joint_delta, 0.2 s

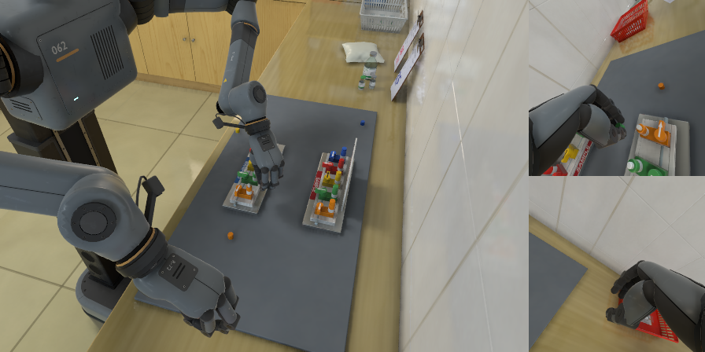R joints 98 94 -111 114 72 -38 49, 611 -352 250, 1 1 -100, 100 3 1, 28, tips 17 24 123, 25 68 125, 6 69 124, -13 40 67. L joints 65 65 -95 121 31 -38 62, 514 71 88, 0 0 -100, -79 61 0, 6, tips 17 -33 123, 24 -55 125, 6 -54 125, -13 -40 63. Torso joints 701. Base. Camera 786 -545 755, -29 66 -69, 92 40 0

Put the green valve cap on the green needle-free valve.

R500500500500500500500501t500500500i500500500m500500500r500500500 L490584500581492502492494t501490498i500504498m500506497r500500497 B500500500
